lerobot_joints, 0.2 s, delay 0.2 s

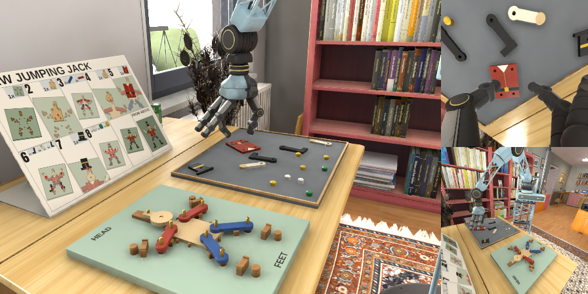R joints 21 54 -25 100 36 35 -73, 584 -431 80, 0 0 -100, 100 10 0, 55, tips 0 -40 176, 30 125 157, 0 38 178, -30 125 157. Torso joints 661. Base. Camera 931 579 421, -25 -90 -35, -96 28 -1
{"j1.pos": 21.1, "j2.pos": 53.6, "j3.pos": -25.1, "j4.pos": 99.6, "j5.pos": 36.4, "j6.pos": 35.4, "j7.pos": -73.4, "grip.pos": 36, "thumb_x.pos": 0.0, "thumb_y.pos": -40.0, "thumb_z.pos": 176.0, "index_x.pos": 30.3, "index_y.pos": 125.0, "index_z.pos": 156.8, "middle_x.pos": 0.0, "middle_y.pos": 38.2, "middle_z.pos": 178.0, "ring_x.pos": -30.3, "ring_y.pos": 124.9, "ring_z.pos": 156.6, "t1.pos": 660.7, "forward.pos": 0.0, "left.pos": 0.0, "turn_left.pos": 0.0}

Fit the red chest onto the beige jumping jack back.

{"j1.pos": 25.9, "j2.pos": 54.7, "j3.pos": -22.0, "j4.pos": 99.0, "j5.pos": 34.1, "j6.pos": 33.4, "j7.pos": -82.8, "grip.pos": 36, "thumb_x.pos": 0.0, "thumb_y.pos": -40.7, "thumb_z.pos": 175.9, "index_x.pos": 30.3, "index_y.pos": 124.3, "index_z.pos": 156.4, "middle_x.pos": 0.0, "middle_y.pos": 37.7, "middle_z.pos": 177.9, "ring_x.pos": -30.3, "ring_y.pos": 124.8, "ring_z.pos": 156.7, "t1.pos": 660.8, "forward.pos": 0.0, "left.pos": 0.0, "turn_left.pos": 0.0}
